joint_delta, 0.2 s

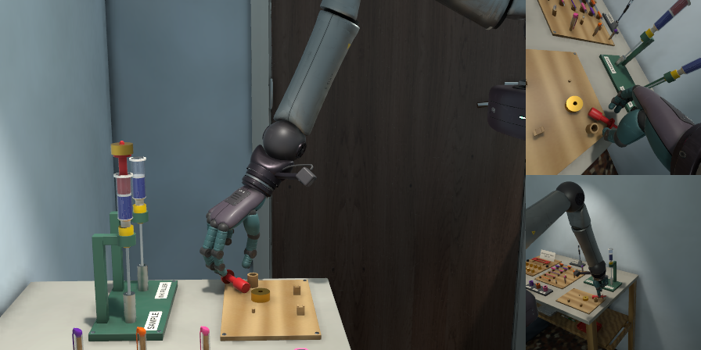R joints 10 70 4 86 115 18 -151, 629 -2 49, 3 -6 -100, 87 49 0, 38, tips 15 20 124, 23 73 125, 6 74 125, -10 41 66, -21 39 59. Torso joints 820. Base. Camera 700 1121 446, -11 -97 -21, -99 11 -1

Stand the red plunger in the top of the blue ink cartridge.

R500519498485503507498499t500500500i500500500m500500500r500500500l499500499 B500500500
